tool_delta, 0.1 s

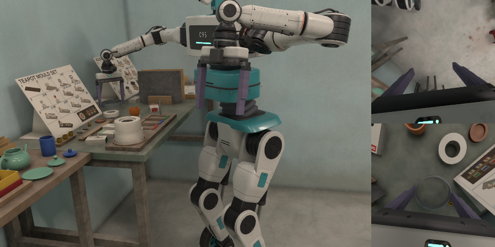R -429 454 1986, -1 100 0, -92 -1 -40, 112. L 78 263 1013, -14 98 -16, 74 0 -67, 128. Base. Camera 496, -2 29 96, 100 6 0

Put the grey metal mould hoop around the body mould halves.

R519502462500500500490 L500500500 B500500500
